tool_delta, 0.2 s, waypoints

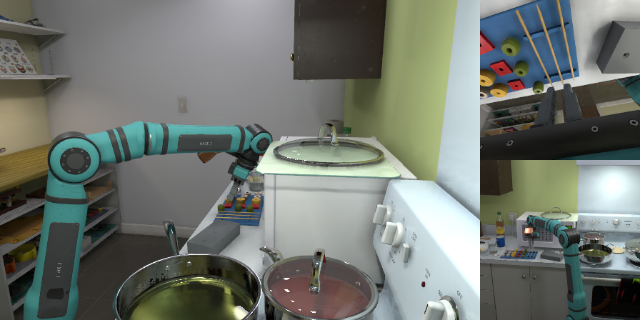R -37 401 1144, -40 91 7, -17 0 -99, 14. Base. Camera 491, 0 23 97, 100 2 0

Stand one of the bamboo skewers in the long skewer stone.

R502500501499500499500 B500501500
